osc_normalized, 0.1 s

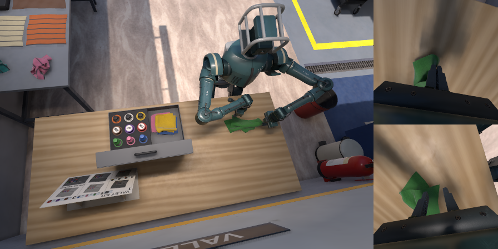R 274 -39 73, 0 0 -100, -93 37 0, 36. L 386 162 51, 1 0 -100, 100 -3 1, 2. Base. Camera 678 -597 1287, -29 16 -94, 20 98 10

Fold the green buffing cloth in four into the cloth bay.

[0.002, 0.024, -0.045, 0.000, 0.000, 0.000, 0.34, 0.000, 0.000, 0.000, 0.000, 0.000, 0.000, 0.94, 0.000, 0.000, 0.000]
